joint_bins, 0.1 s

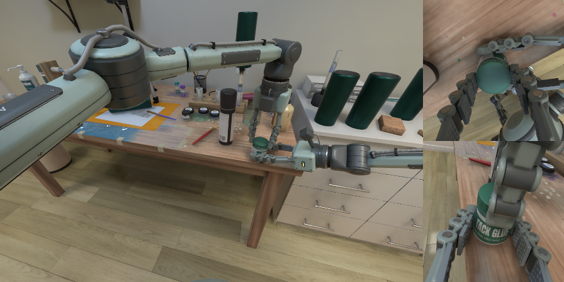R joints -67 111 35 112 44 18 -145, 569 -182 712, 56 76 -34, 81 -59 0, 49. L joints 99 -12 -95 54 101 -90 -149, 570 -181 762, 1 1 -100, -58 -82 -1, 47. Torso joints 194. Camera 155 -4 1069, 80 -4 -60, -5 -100 0

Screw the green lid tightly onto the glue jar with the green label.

128 128 128 128 128 128 128 82 128 128 128 128 128 128 128 81 128
